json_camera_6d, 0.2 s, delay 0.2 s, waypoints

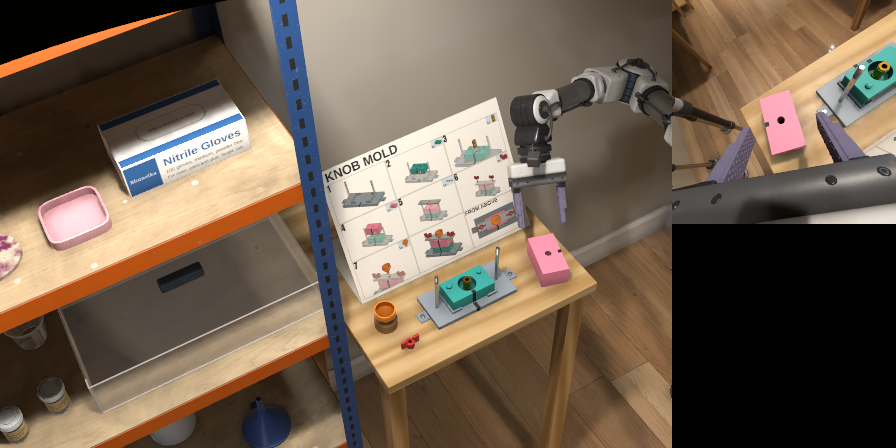R 423 -10 1962, 13 98 12, -99 13 1, 74. Base. Camera 1611, -9 -66 -75
{"arm": {"position": [0.423, -0.010, 1.962], "rotation": [0.005, 0.124, -0.992, -0.991, 0.133, 0.012], "gripper": 0.074}, "base": [0.000, 0.000, 0.000]}

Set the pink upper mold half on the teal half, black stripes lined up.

{"arm": {"position": [0.434, 0.012, 1.982], "rotation": [0.071, 0.126, -0.989, -0.977, 0.210, -0.043], "gripper": 0.074}, "base": [0.000, 0.000, 0.000]}
